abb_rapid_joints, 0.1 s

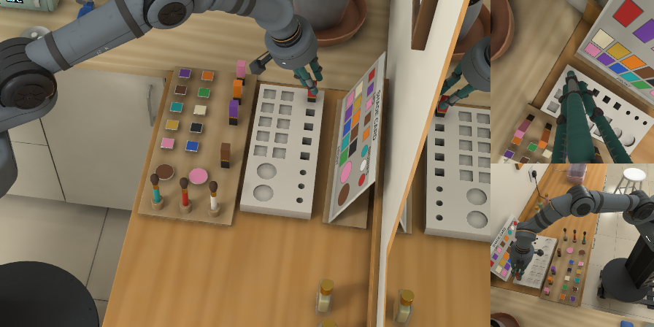R joints -7 5 64 59 -8 41 -59, 814 42 91, 37 4 -93, 69 -68 24, 23. Torso joints 793. Base. Camera 237 -1028 1477, 21 54 -82, 94 -35 1
MoveAbsJ [-6.6,5.2,64.4,58.7,-7.6,40.9,-58.6], vmax, fine, tool0;
g_MoveTo 23.0;
Set_torso [793.5];
Set_base [0.0,0.0,0.0];

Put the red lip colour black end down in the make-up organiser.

MoveAbsJ [-6.2,4.5,67.0,53.6,-9.4,45.2,-58.9], vmax, fine, tool0;
g_MoveTo 15.7;
Set_base [-0.1,0.1,0.0];
